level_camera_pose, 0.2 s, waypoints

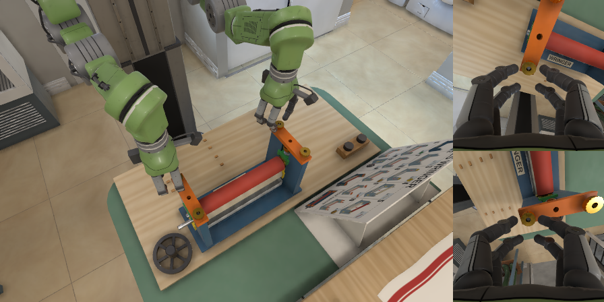R -147 561 297, 0 100 0, 33 0 -95, 32, tips 18 -25 146, 18 23 146, -18 17 144, -18 -17 144. L 112 560 470, 0 100 0, -66 0 -75, 34, tips 19 25 147, 18 -24 147, -18 -21 146, -18 20 146. Base. Camera 800, -2 83 55, 100 3 0
R463640324500600500533500405032t500500500i500500500m500500500r500500500 L528640368500600500434500425034t500500500i500500500m500500500r500500500 B500500500

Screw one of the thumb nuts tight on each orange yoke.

R465640322500600501574500433033t500499500i500501500m500506502r500494502 L527640366500600500479500402034i500499500m500498500r500503500
